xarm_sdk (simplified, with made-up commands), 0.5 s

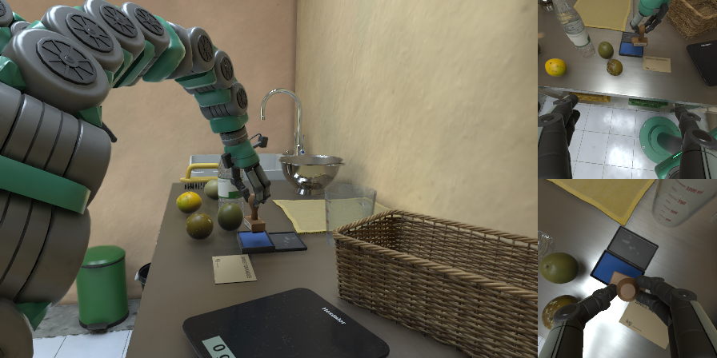R 665 101 132, 34 -1 -94, 0 -100 1, 22, tips 0 -20 145, 12 19 147, -12 18 146. L 397 300 263, 51 -27 -82, -48 -88 -1, 126, tips 0 75 145, 12 -74 147, -12 -74 147. Camera 85 -568 350, 67 71 -19, 73 -68 1
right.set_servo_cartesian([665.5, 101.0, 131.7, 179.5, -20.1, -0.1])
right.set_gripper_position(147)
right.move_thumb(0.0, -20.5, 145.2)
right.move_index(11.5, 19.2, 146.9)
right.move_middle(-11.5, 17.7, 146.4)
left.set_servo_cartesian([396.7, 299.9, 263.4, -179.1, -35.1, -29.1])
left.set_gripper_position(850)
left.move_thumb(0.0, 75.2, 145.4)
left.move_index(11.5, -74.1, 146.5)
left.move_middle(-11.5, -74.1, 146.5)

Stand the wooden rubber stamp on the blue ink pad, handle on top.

right.set_servo_cartesian([689.2, 128.9, 112.7, 180.0, -20.4, -7.3])
right.set_gripper_position(48)
right.move_thumb(0.0, -7.8, 140.4)
right.move_index(11.5, 8.2, 143.6)
right.move_middle(-11.5, 8.7, 143.4)
left.set_servo_cartesian([396.8, 299.6, 263.4, -179.2, -35.2, -29.1])
